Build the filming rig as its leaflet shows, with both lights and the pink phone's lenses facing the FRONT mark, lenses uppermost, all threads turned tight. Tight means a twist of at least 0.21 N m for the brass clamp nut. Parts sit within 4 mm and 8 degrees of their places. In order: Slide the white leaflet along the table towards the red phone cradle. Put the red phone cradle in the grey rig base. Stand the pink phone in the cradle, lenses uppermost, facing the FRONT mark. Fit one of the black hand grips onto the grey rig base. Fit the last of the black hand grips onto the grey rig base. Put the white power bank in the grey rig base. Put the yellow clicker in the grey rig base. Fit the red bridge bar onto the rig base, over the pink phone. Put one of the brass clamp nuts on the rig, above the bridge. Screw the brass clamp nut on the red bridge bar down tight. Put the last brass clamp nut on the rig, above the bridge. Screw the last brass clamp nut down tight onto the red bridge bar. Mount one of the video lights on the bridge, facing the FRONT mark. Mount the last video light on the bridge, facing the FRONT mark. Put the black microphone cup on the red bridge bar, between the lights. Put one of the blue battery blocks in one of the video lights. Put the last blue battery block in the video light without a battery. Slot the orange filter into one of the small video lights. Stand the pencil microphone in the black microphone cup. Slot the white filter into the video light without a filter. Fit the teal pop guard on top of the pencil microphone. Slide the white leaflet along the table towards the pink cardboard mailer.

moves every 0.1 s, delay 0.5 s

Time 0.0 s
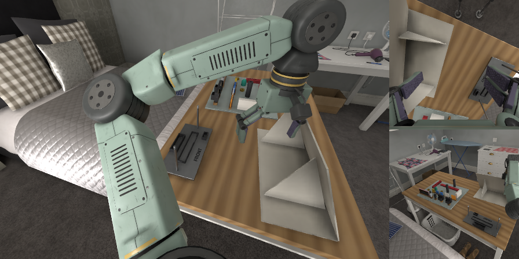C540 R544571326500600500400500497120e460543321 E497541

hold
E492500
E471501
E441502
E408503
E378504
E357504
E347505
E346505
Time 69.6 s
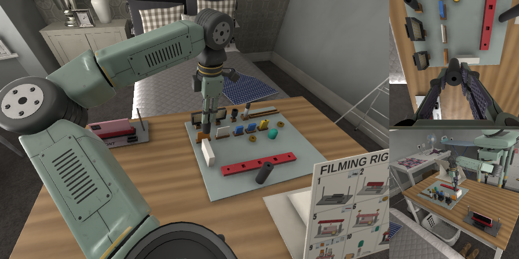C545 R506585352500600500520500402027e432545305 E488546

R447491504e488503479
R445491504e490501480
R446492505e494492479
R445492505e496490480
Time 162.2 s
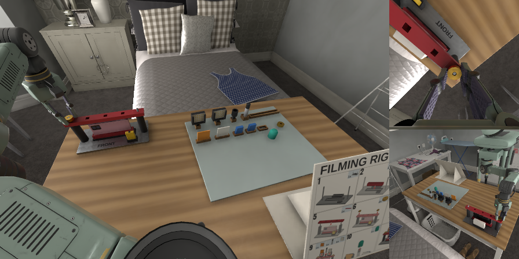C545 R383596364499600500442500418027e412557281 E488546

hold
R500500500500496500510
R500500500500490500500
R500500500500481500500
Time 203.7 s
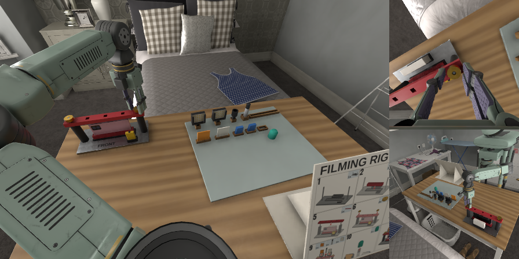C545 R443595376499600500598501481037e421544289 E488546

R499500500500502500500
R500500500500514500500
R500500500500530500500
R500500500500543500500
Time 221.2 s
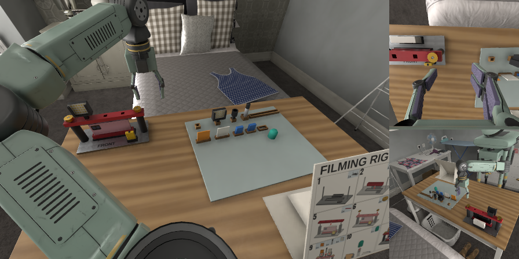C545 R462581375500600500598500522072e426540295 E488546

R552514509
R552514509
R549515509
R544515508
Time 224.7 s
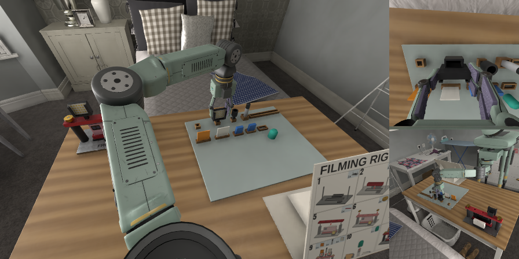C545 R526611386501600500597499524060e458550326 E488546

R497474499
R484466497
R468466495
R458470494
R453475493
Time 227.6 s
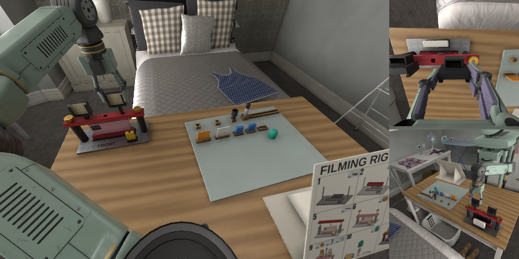C545 R429580372502600500598498520059e419544285 E488546

R499508502
R500506501
R500503500
hold
hold
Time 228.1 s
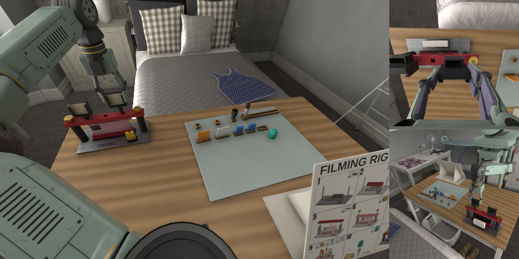C545 R429580372502600500598498520059e418544285 E488546

hold
R500502500
R500505500
R500506500
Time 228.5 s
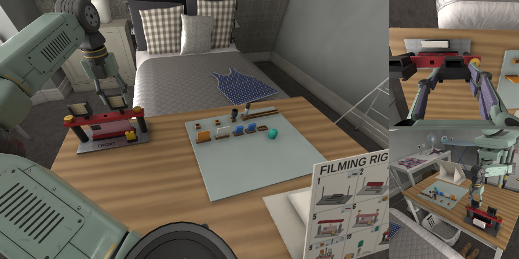C545 R429583372502600500598498520059e418545285 E488546

R500505500500500500510
R500503500500500500509
hold
hold
hold
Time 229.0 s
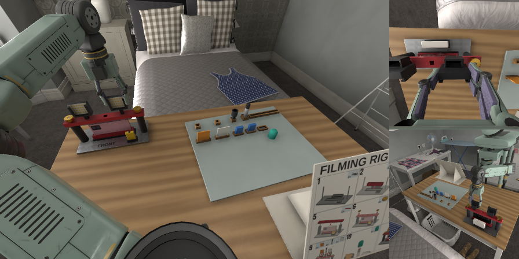C545 R429584372502600500598498520059e418546285 E488546

hold
hold
hold
hold
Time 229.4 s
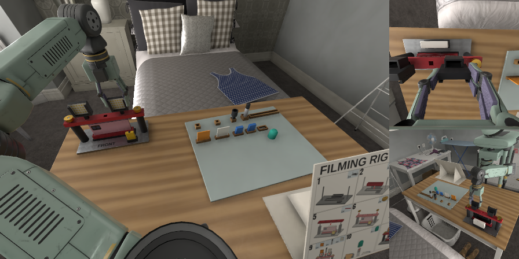C545 R429586372502600500598498520059e417546285 E488546

hold
R500487500
R502474500
R513468502
R526471505500500501472
R540483508
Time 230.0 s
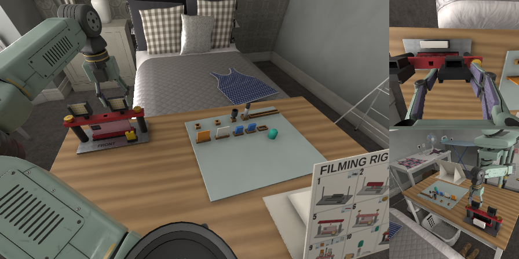C545 R429586372502600500598498520068e417546285 E488546

R549495509
R552505510
R552508510500499500500
R552509510
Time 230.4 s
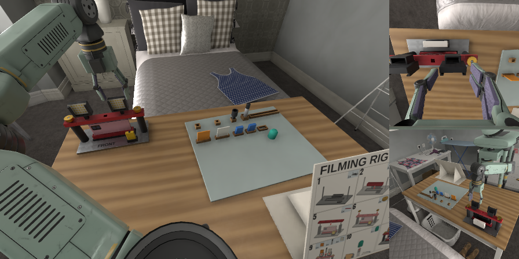C545 R431577372502600501598498520068e420542286 E488546

R553510510
R551512509
R551513509500499500500
R551513510
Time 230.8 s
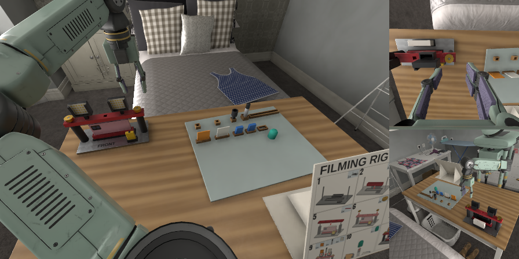C545 R450574376501600500598499520047e425539292 E488546

R551513509
R551513509
R552514509500500500500
R551514510500499500500
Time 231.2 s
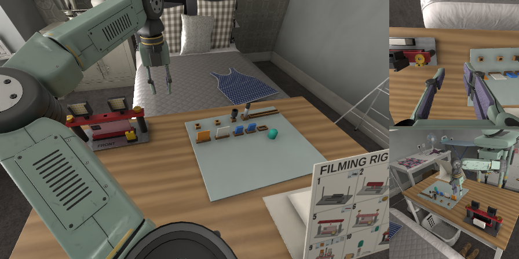C545 R472578379501600500598499521040e432538301 E488546

R551514510
R551515510
R550516509
R548516509501499500500
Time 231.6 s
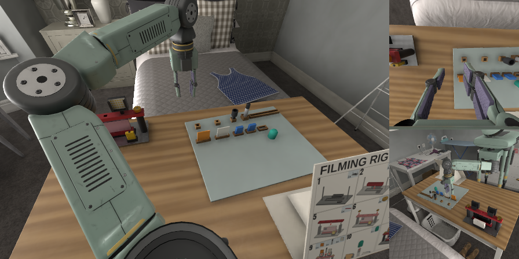C545 R493584383500600500598500522040e442539311 E488546

R546516509
R543516508
R539518507500500500500
R532524506
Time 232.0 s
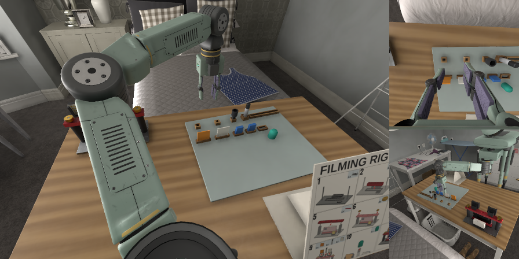C545 R515590387500600499597500523040e455541321 E488546

R524528504
R512519502
hold
hold
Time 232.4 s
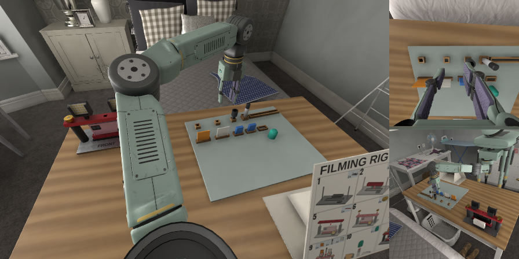C545 R535597390500600500597500524040e470545328 E488546

hold
R500509501
R500518501501500500500
R500521501
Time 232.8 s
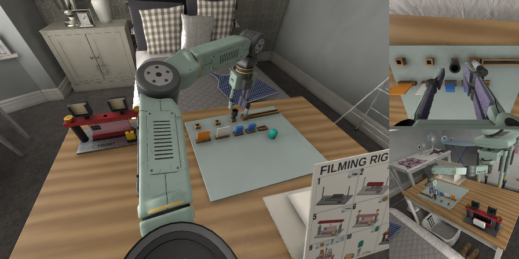C545 R545606392499600499597501524040e478550332 E488546

R500518500
R500510500
hold
hold
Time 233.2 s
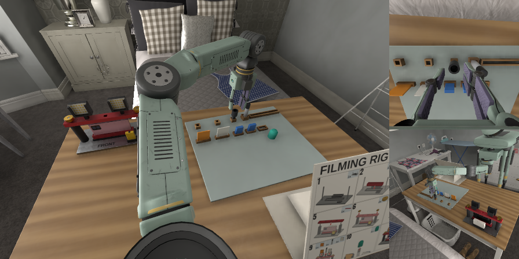C545 R545607392500600500597500524040e478551332 E488546

R500500500500500499477
hold
hold
hold
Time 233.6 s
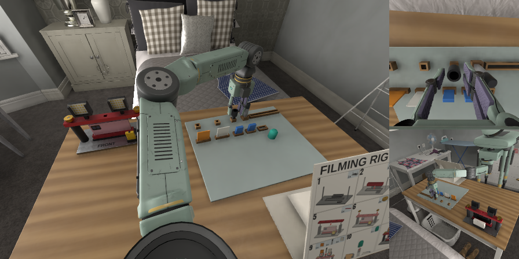C545 R545615392499600500597500524040e477554333 E488546

hold
hold
hold
hold
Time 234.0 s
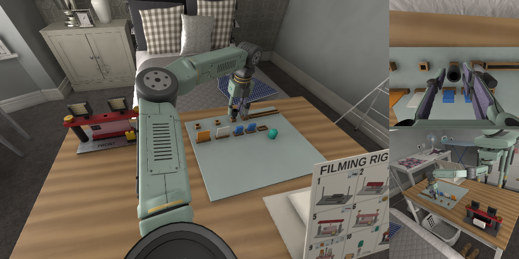C545 R545615392500600501597500524037e476554333 E488546

hold
hold
R499487500
R496473500
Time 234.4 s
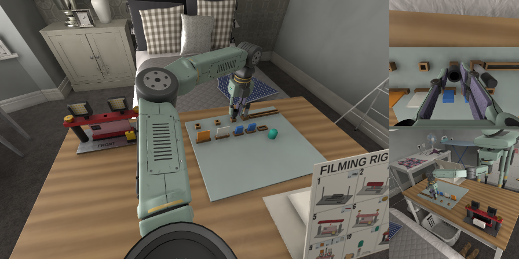C545 R545615392500600500597499524026e476554333 E488546

R481467500
R464468500
R455473500500498500500
R453477500499495501500
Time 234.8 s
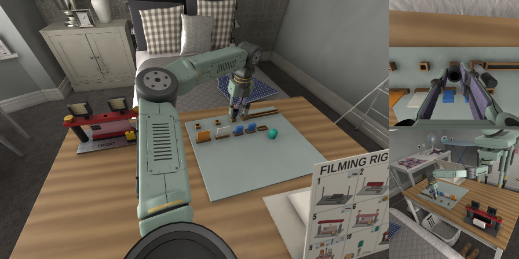C545 R545615392500600500597500524026e476554333 E488546

R455481500499489500500
R456483500499484500500
R458484500500481500500
R458483500500481500500
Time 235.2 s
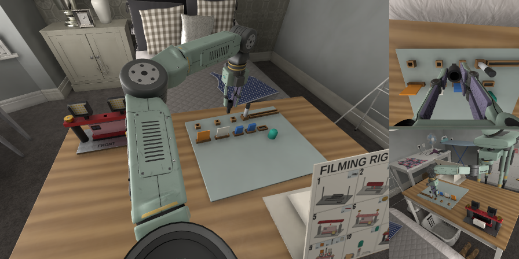C545 R535601392501600501597499524026e471548330 E488546

R457484500500481500500
R456485500500481500500
R458486500500481500500
R458486500500481501500e484502490
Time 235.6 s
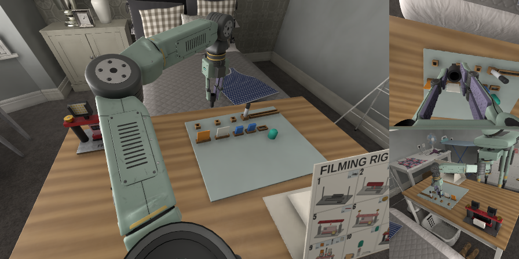C545 R516593392501600500591499541026e460543324 E488546

R457486500499482501500e484508492
R456487500499481500500e486503491
R457486500500481500500e488496489
R458486499500482500500
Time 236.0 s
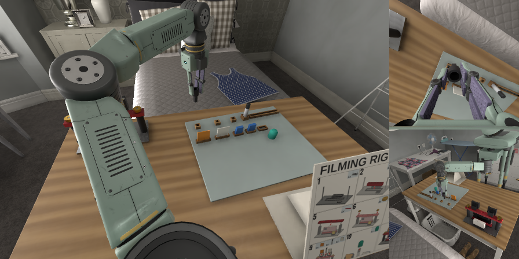C545 R500587393501600501578499562026e451539317 E488546

R457487500500482500500
R456488500500481500500
R456488500500481501500
R456489499500481501500
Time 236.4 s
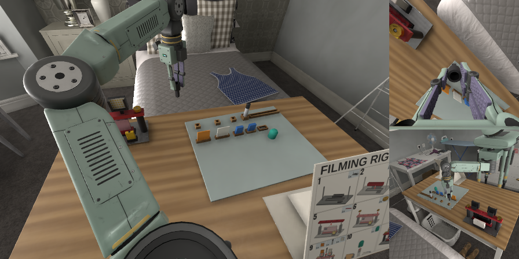C545 R479580393501600501555499584026e444539313 E488546

R456490498500481501500
R455492498501481500500
R456493497501481500500
R456495494500482501500
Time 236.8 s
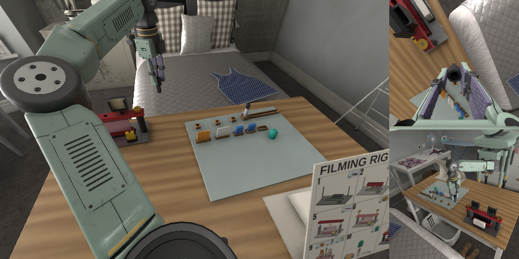C545 R461575393501600501530499595026e440538308 E488546

R457497490500484501500
R459500485500486500500
R463505478500492500500
R468509472
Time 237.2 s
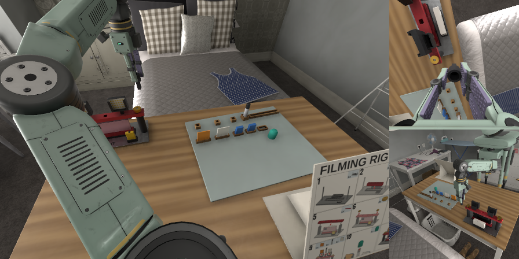C545 R442571393501600502503498600026e438537306 E488546

R477513467
R482518464
R488526469
R493530477
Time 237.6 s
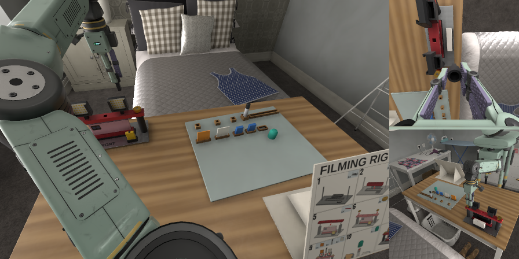C545 R426570389500600502482498598026e435537303 E488546

R498521487
R500507495
hold
hold
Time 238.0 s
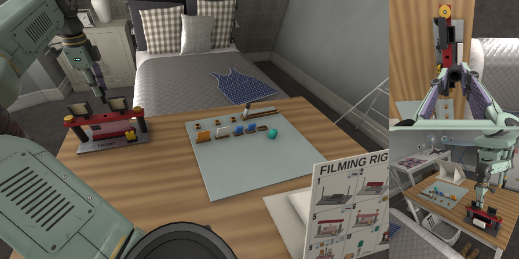C545 R414577374499600502480498598026e424537288 E488546

R499504501
R499508501
R499509501
R499507500
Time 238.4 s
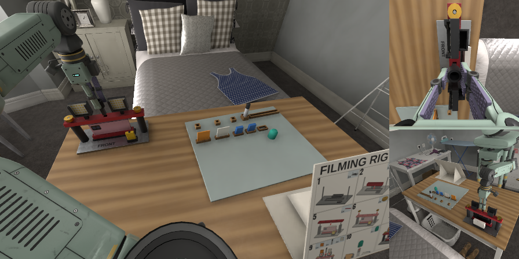C545 R413584369500600502480498598026e418539280 E488546

R500504500
hold
hold
hold
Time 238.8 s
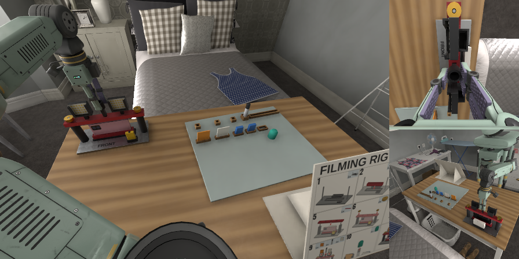C545 R413586370500600501480499598026e418540280 E488546

R500502500
R500505500
R500506500
R500504500500500500510
R500502500
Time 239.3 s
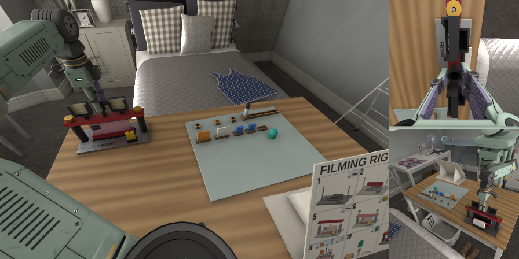C545 R413588370500600501480499598026e418541280 E488546

hold
hold
hold
hold
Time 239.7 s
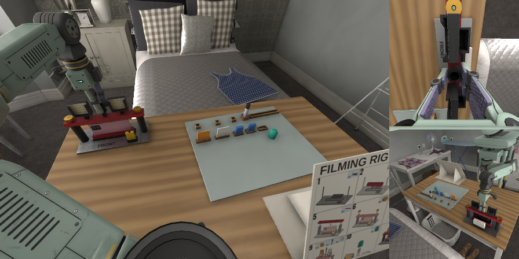C545 R413589370500600501480499598026e417541280 E488546

R500486500
R501471500
R509459500
R519456500
R535463501e509491507
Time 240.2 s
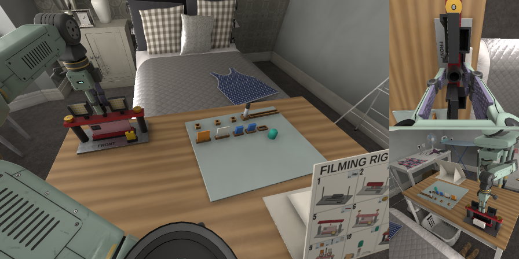C545 R413590370500600501480499598036e417542280 E488546

R547477501500500500488e505497507
R553492502
R556500502499499500500
R556507501e502506512
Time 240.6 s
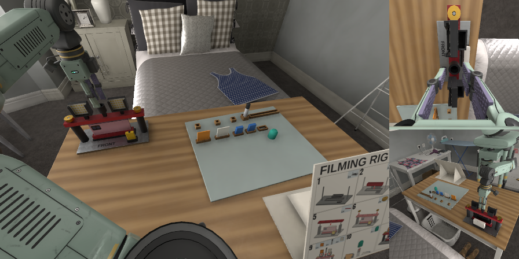C545 R414580370500600502480498598036e420537281 E488546

R556510501e501511514
R556514501
R555515501500499499500
R553516501e508503517
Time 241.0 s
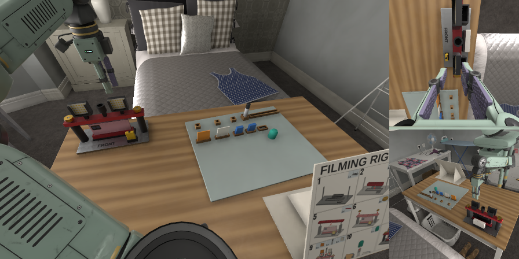C545 R432568370499600502480498598028e423533283 E488546

R554518502e508513525
R552519502e509515526
R554520501499499499500e514509526
R553519501e517503524
